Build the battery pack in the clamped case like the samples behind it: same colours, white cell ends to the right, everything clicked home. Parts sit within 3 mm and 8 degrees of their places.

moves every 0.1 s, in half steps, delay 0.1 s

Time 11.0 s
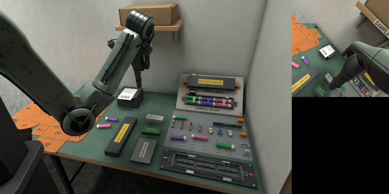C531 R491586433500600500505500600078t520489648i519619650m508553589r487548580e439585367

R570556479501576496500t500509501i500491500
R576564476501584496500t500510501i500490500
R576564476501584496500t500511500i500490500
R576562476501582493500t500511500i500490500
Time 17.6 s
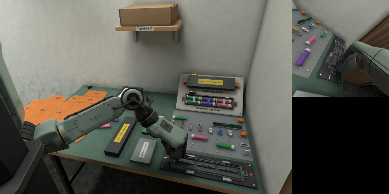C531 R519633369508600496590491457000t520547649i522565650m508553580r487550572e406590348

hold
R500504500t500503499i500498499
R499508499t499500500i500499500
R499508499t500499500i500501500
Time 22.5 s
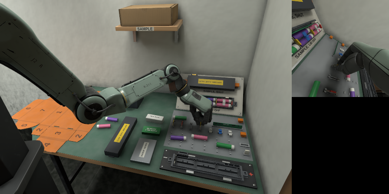C531 R553632416507600497590493458000t520548649i522566650m508552586r487548577e449580376

R480458445i500495498m500500496
R471476414500502500500m500500496r500501497
R465492392
R462500383499502499500m500501498r500501498
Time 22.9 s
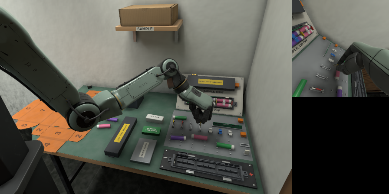C531 R548625401507600497590493457000t520548649i522566650m508552582r487549573e440585366

R462502383
R461502388497502500500
R464502390
R470510410499502499500
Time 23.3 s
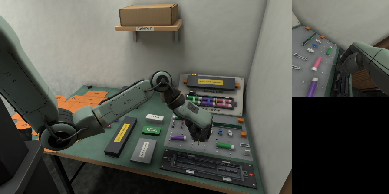C531 R540625376508600497590492456000t520548649i522566650m508553580r487550571e426589355

R479520435
R488526466
R497526492
R501516501
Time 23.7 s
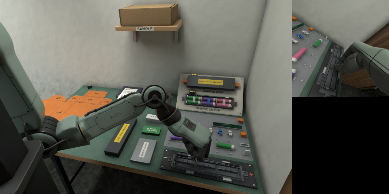C531 R536630363508600497589491456000t520548649i522566650m508553580r487550571e420590353

hold
hold
R499502501499500501500
R499504501500498503500
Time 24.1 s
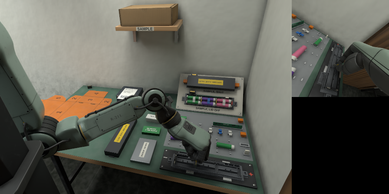C531 R536631364508600496589491456000t520548649i522566650m508553580r487550571e420590353

R500504500
R499504499500498500500
R497506500500498500500
R499508501
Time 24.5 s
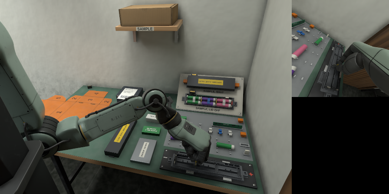C531 R535632364507600496590492457000t520548649i522566650m508553580r487550571e420590353

R500506500
hold
hold
R500506500t500504499i500496499
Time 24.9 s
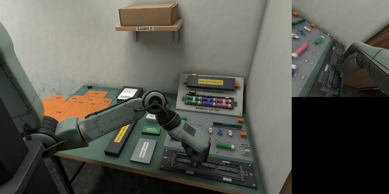C531 R535633364507600496590492457000t520548649i522566650m508553580r487550571e420590353

R500508500t500501500i500499500
R499506499t500499500i500501500
hold
Rt500499500i500501500
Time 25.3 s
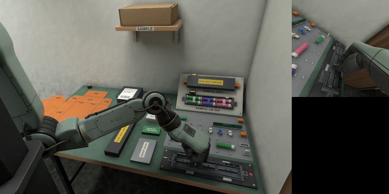C531 R535634364507600496590492457000t520547649i522567650m508553580r487550571e419590352

Rt500499500i500501500
R500498500t500497500i499503500
R500494500t500494500i499506500m500500502r500499502
R500482500i499505500m500498504r500499505
